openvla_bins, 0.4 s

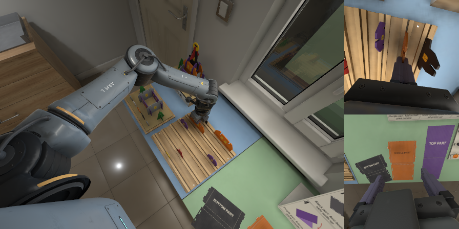R 415 448 427, 0 45 89, 68 66 -33, 94. L 145 38 837, 0 46 89, 83 -50 25, 3. Base. Head 47 63. Camera 838, 0 -46 -89

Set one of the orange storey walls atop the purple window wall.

128 128 128 128 128 128 255 128 121 115 128 128 128 0 128 128 128 128 128
